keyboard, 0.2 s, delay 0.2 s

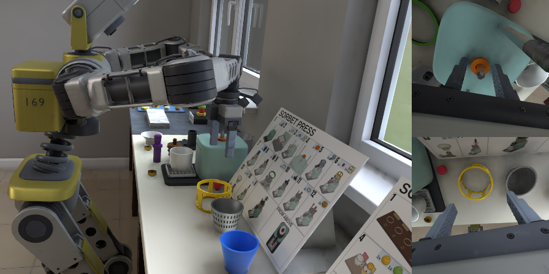R 64 316 928, 0 100 0, 38 0 -92, 87. L 82 359 1160, 0 100 1, -92 0 -38, 44. Base. Camera 497, 2 30 95, 100 -8 0

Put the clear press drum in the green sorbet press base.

L> d8 r31 w14 q3 z14
